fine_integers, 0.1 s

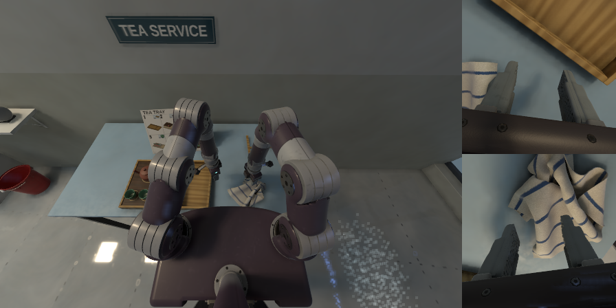R 359 -110 112, 2 0 -100, -90 -44 -2, 53. L 387 96 112, 0 0 -100, 91 41 0, 52. Base. Head 0 57. Camera -1 1 913, 55 0 -84, 0 -100 0
35918,-11049,11236,-26592,16492,-184,5267,38707,9602,11193,17028,26393,-42,5168,0,0,0,7,9958

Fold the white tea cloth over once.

36970,-10855,10803,-26669,16538,-33,5267,39760,9806,10680,17076,26472,-186,5168,-1542,-1704,2,8,9956
